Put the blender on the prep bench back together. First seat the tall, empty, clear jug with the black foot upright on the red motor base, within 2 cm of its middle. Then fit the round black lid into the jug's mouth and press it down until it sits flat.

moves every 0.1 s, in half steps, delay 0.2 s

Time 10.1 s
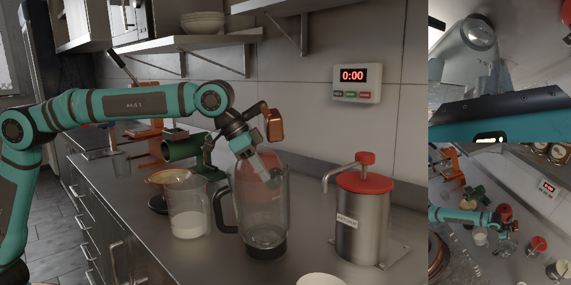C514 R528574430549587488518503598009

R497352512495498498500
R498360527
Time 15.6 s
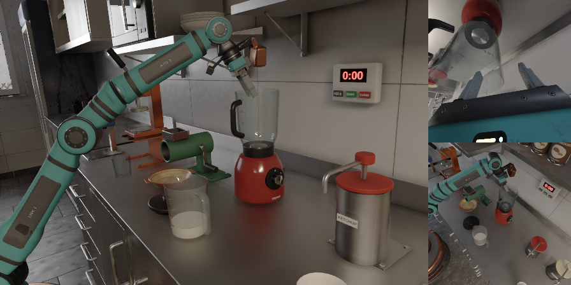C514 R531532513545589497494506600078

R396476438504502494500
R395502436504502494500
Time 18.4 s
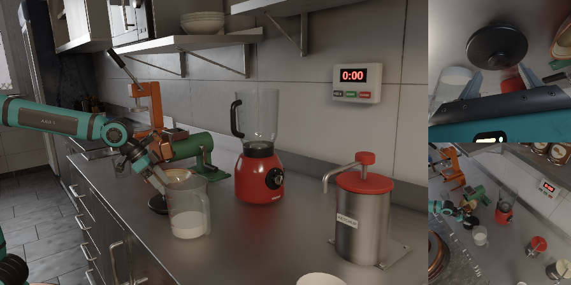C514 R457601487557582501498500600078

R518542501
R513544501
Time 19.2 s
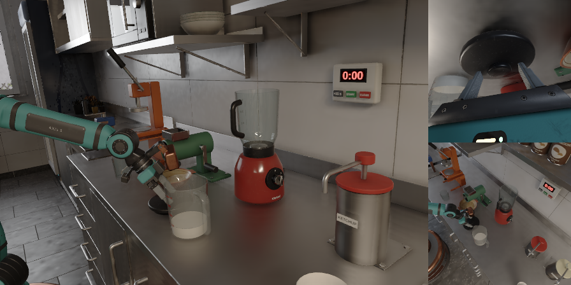C514 R460610487557582501498500600078

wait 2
R497502499500500500460
R497502499500500500460
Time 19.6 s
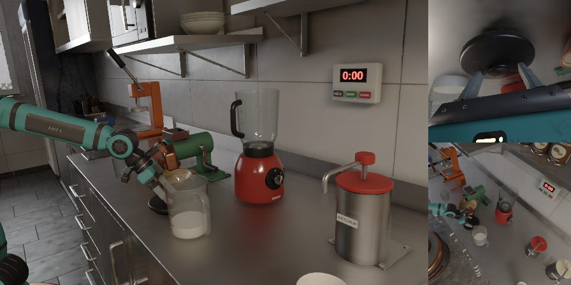C514 R460610487557582501498500600078

R497502499500500500460
R498502501500500500490
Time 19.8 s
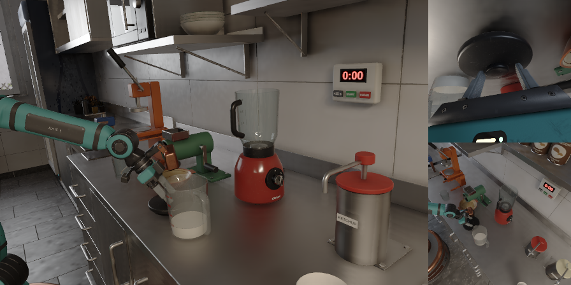C514 R460610487557582501498500600056

R498502501500500500490
R498502501500500500490
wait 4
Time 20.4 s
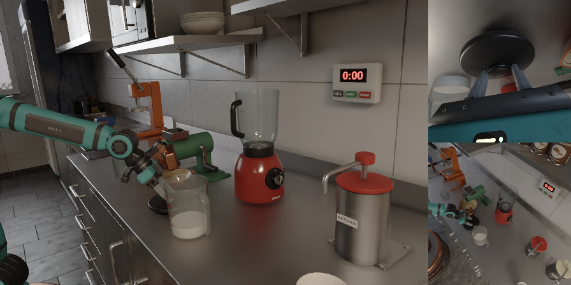C514 R460610487557582501498500600051

R498478501
R498452501
R498414501
R497388499
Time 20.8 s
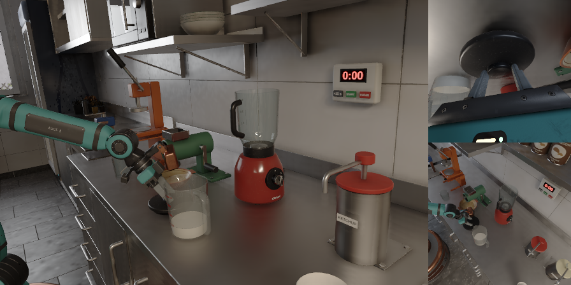C514 R460610487557582501498500600051

R503370501
R509364501500498500500
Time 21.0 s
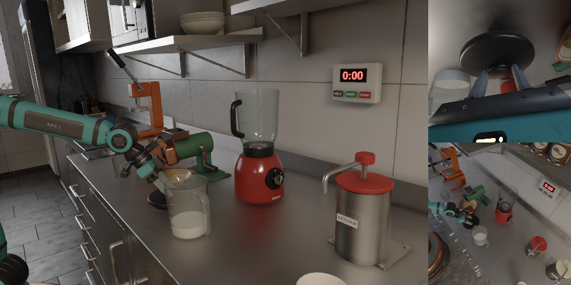C514 R460604488557582501498500600051

R519362503
R528362505500496500500
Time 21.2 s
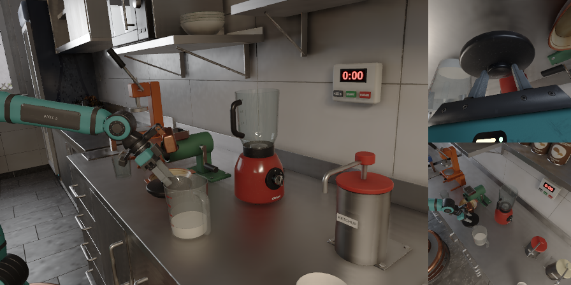C514 R460593487557582501498500600051

R542366506500494500500
R551370509500492500500
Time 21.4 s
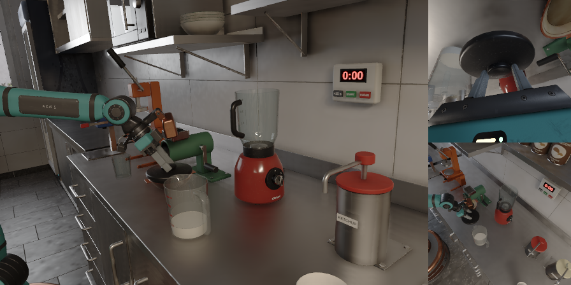C514 R462581488557582501498500600051

R560374509499490498500
R567378511499490498500
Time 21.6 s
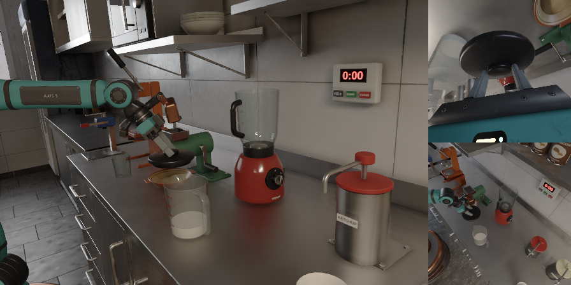C514 R465569488557582502496500600051

R570380512499490498500
R573382513501490497500
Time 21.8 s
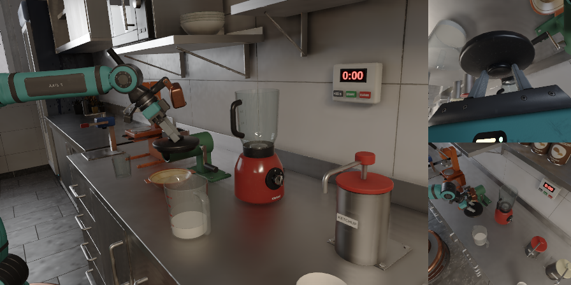C514 R470558489556583504493500600051

R575382512501488497500
R575382512502488499500
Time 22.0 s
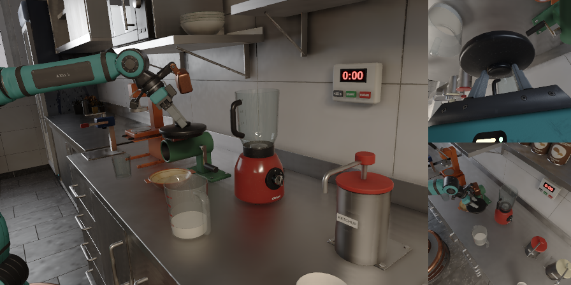C514 R477548490556582505490500600051

R579386512500488500500
R586394514499488498500
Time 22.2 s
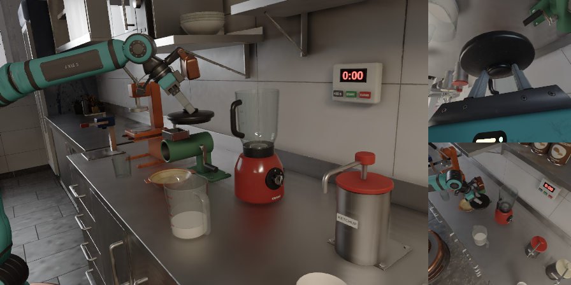C514 R483538491556582507487500599051

R600412516499486498500
R612434518501486497500
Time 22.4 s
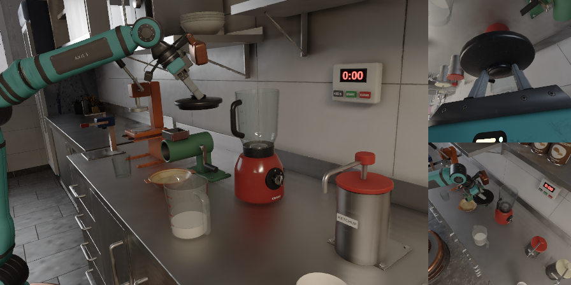C514 R490528492556582509483500599051

R625466519502484499500
R630494519502486499500
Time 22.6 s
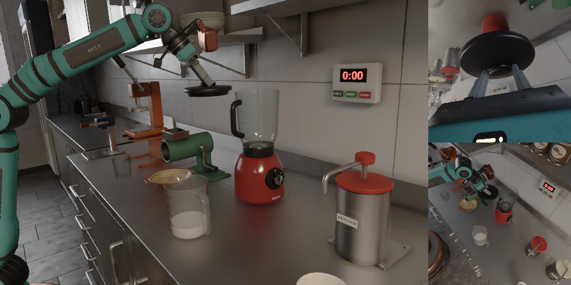C514 R499519493556582511479500598051

R620512517499488498500
R606516514499490498500
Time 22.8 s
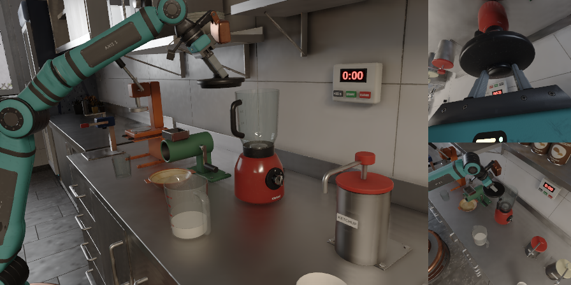C514 R509515495555582514475500597051

R579514512
R558512508
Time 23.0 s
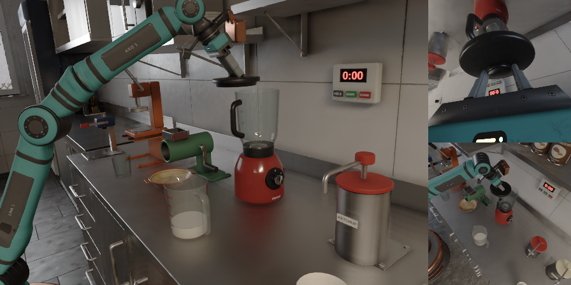C514 R521516496554582516471500596051

R533508506
R517500504
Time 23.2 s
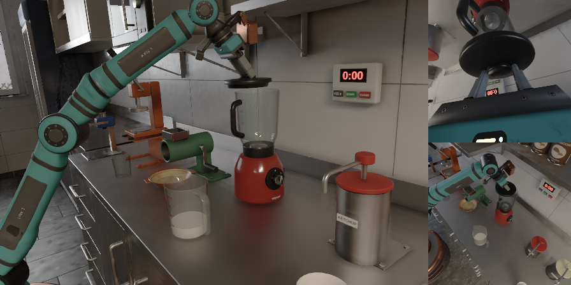C514 R529518497554582517469500595051

hold
hold
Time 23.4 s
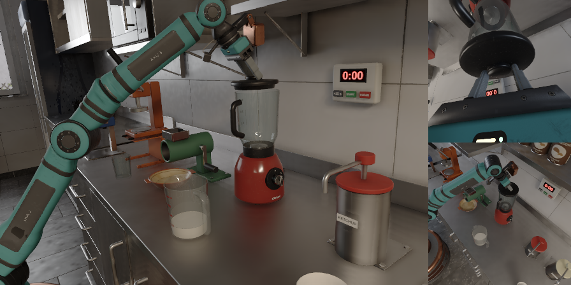C514 R533519497554582518469500595051

hold
hold
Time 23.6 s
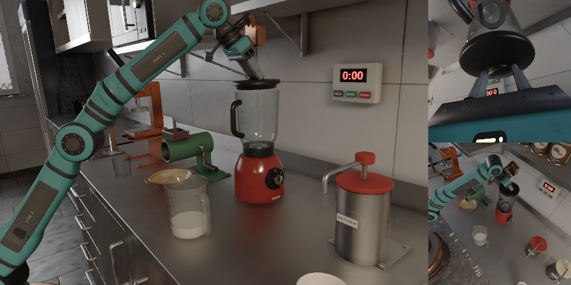C514 R534519498554582518469500595051

R496498500
R496502502
R496506502
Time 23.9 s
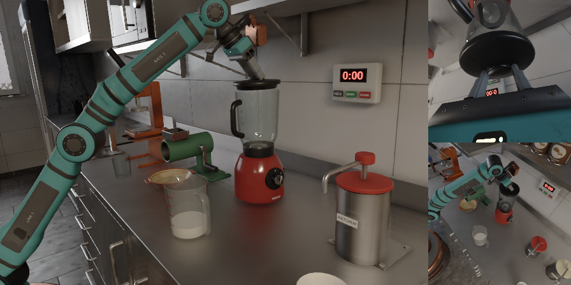C514 R534519498554582518469500595051

R494508502
R494510502
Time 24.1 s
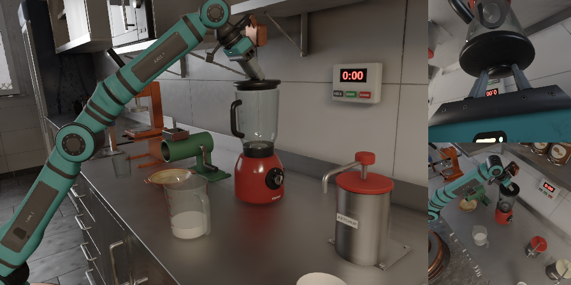C514 R534520498554582518469500595051

R496510502
R496510502
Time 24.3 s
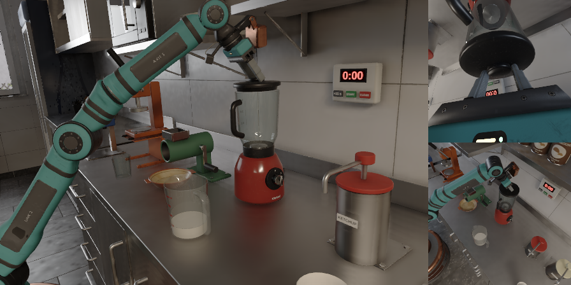C514 R534521498554582518469500595051

R496508502
R496508502
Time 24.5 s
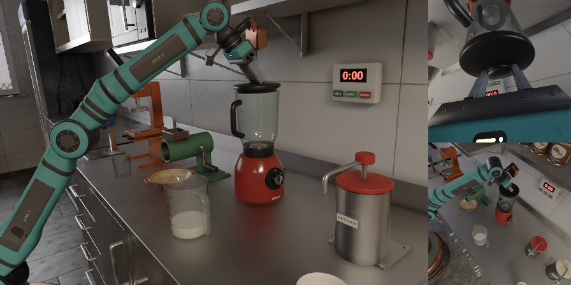C514 R534522498554582518469500595051

R498510501
R500516500
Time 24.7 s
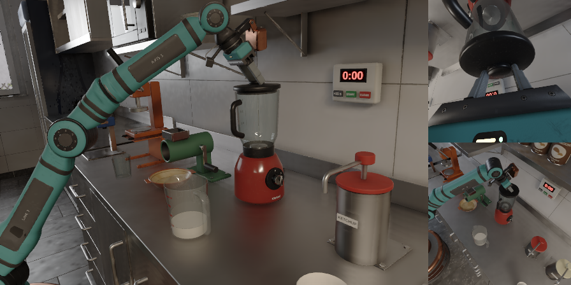C514 R534523498555582518469500595051

R501520502
R501522502
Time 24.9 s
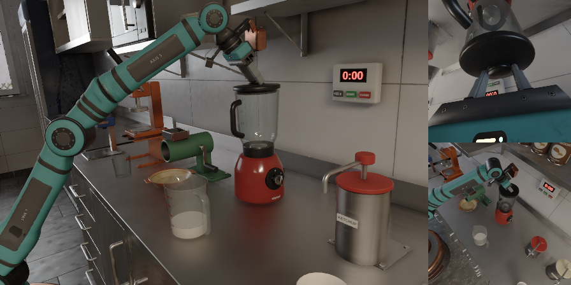C514 R534523498555582518469501595051

R503522501
R503524501
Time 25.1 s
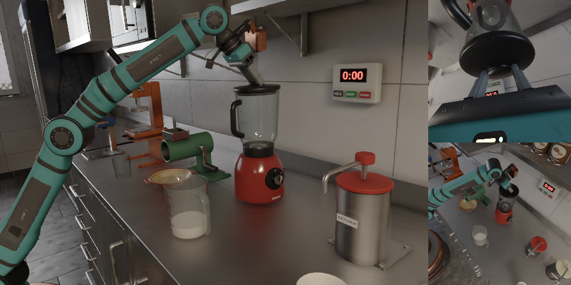C514 R534524498555581518469500595051

R503524501
R503528501
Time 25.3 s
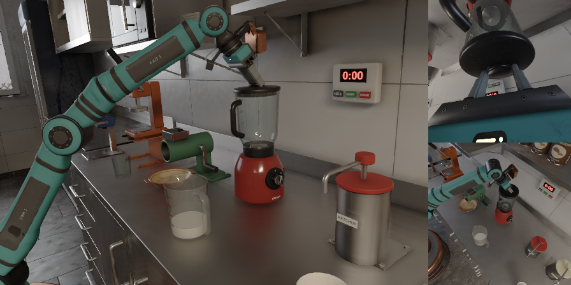C514 R534524498555581518469500595051

R505532502
R505536502
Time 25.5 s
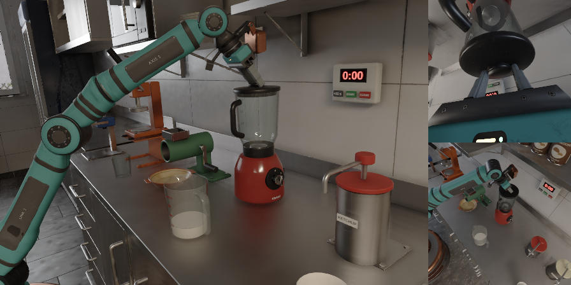C514 R534524498556581518469500595051

R498498501499500503500
R500498500
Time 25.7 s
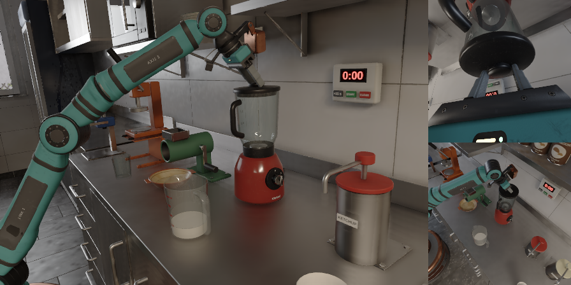C514 R534524498556580518469500595051

hold
hold
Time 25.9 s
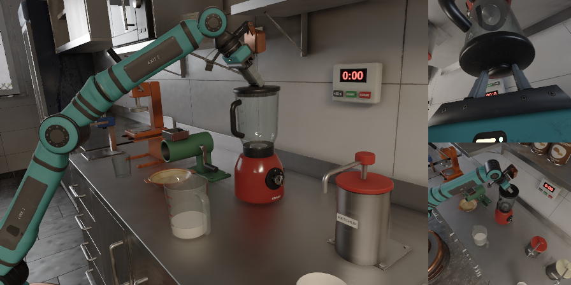C514 R534524498556581518469500595051

hold
hold
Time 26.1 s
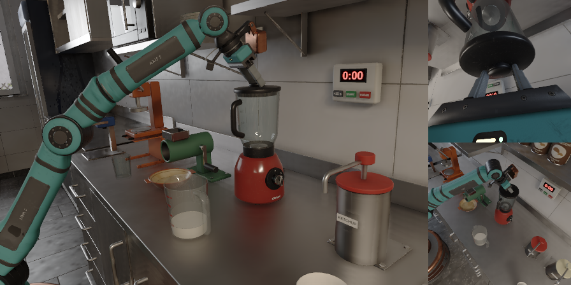C514 R534524498555581518469500595051

R498498501499500503539
hold
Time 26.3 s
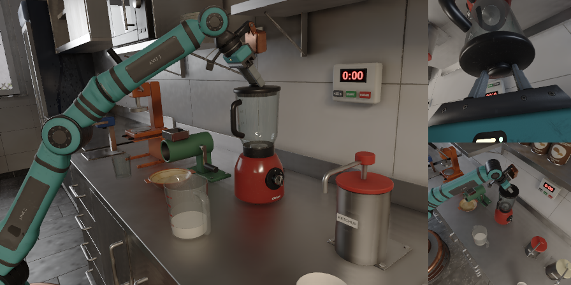C514 R534524498556581518469500595051

R498500501
hold
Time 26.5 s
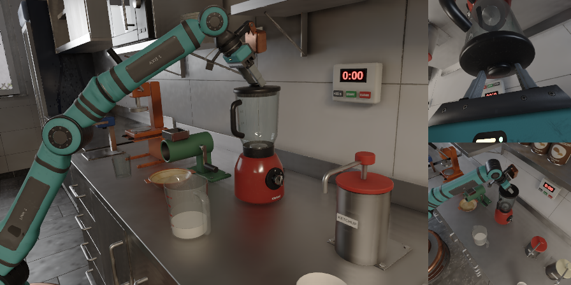C514 R534524498555582518469500595073

hold
hold
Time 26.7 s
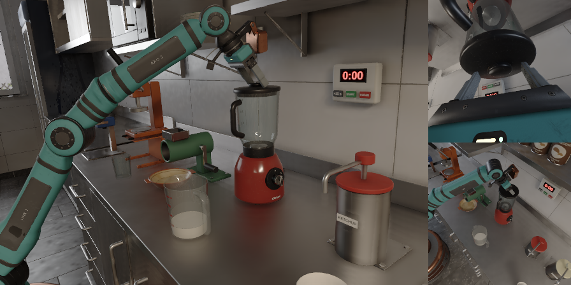C514 R535524498555582518469500595089

R492492501
R484474498
R471454493
R450436484
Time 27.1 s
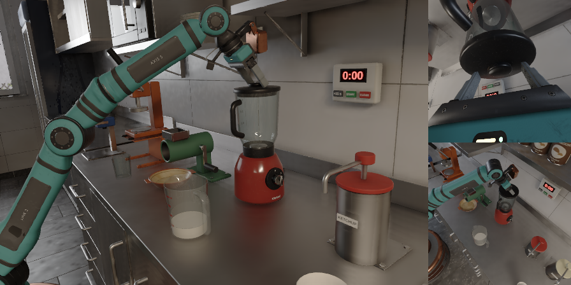C514 R535524498555582518469500595090

R429432476
R410436471
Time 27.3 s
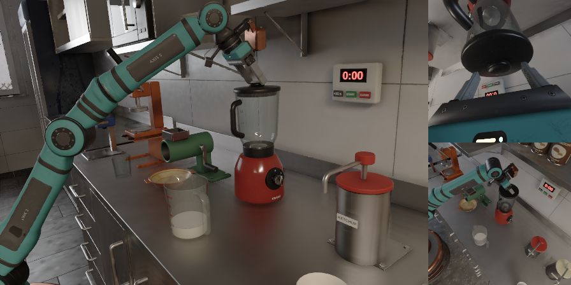C514 R533521498555582518469500595090

R402444468
R408454472
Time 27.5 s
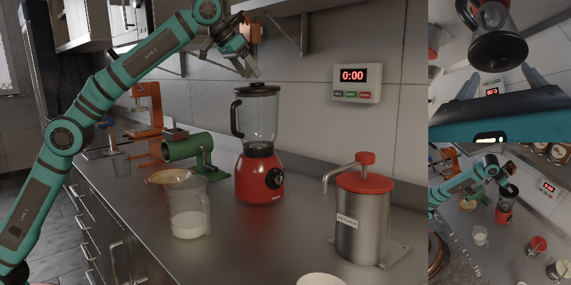C514 R528516496554582518469500595090

R425466477
R448476485
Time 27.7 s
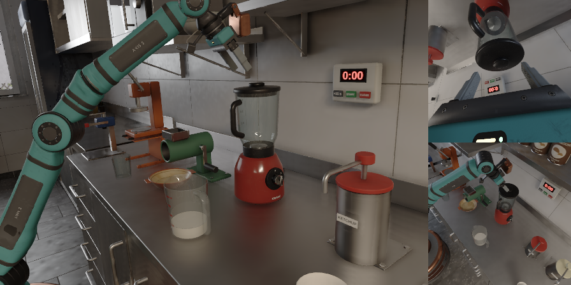C514 R519511493555582518469500595090

R466486491
R481490495
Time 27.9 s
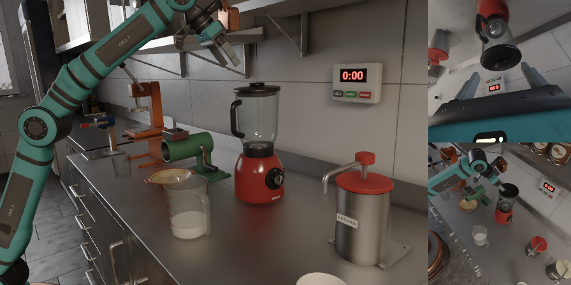C514 R512507491555582518469500595090

hold
hold
